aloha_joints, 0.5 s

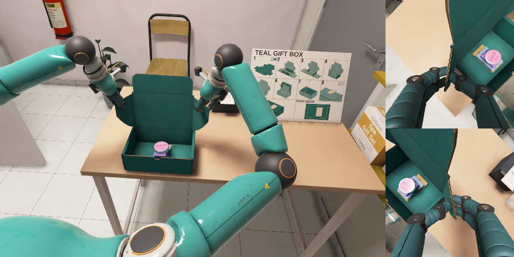R joints 99 79 -27 90 92 -103 76, 590 -318 186, 31 22 -92, 74 -66 9, 0, tips 0 -4 144, 12 9 145, -12 11 146. L joints 131 40 -61 81 -92 92 -69, 593 -40 183, 30 -22 -93, -75 -66 -8, 0, tips 0 6 144, 12 -7 145, -12 -8 147. Torso joints 309. Base. Camera -64 -291 667, 75 1 -66, 4 -100 4
[2.293, 0.706, -1.069, 1.406, -1.611, 1.603, -1.209, 0.00, 0.000, 0.006, 0.144, 0.012, -0.007, 0.145, -0.012, -0.008, 0.147, 1.725, 1.383, -0.463, 1.568, 1.605, -1.794, 1.329, 0.00, 0.000, -0.004, 0.144, 0.012, 0.009, 0.145, -0.012, 0.011, 0.146, 0.309, 0.000, 0.000, 0.000]

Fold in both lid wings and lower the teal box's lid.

[2.306, 0.652, -1.085, 1.332, -1.645, 1.577, -0.788, 0.00, 0.000, -0.022, 0.126, 0.012, 0.013, 0.134, -0.012, 0.017, 0.132, 1.755, 1.334, -0.487, 1.560, 1.560, -1.782, 1.793, 0.00, 0.000, 0.021, 0.127, 0.012, -0.012, 0.134, -0.012, -0.013, 0.133, 0.309, 0.000, 0.000, 0.000]
